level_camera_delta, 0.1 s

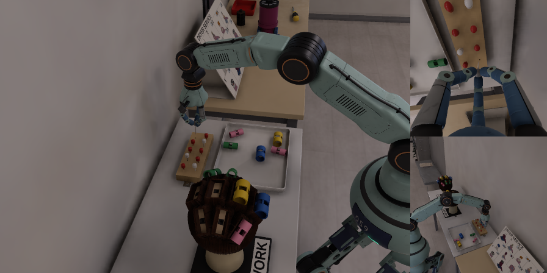R -79 798 1004, -3 100 1, -61 -2 79, 7, tips 0 -13 146, 10 5 146, -10 5 146. Base. Camera 867, -4 65 75, 100 5 0

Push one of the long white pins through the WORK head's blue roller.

R514461474501495506493t500516491i480488486m520488486
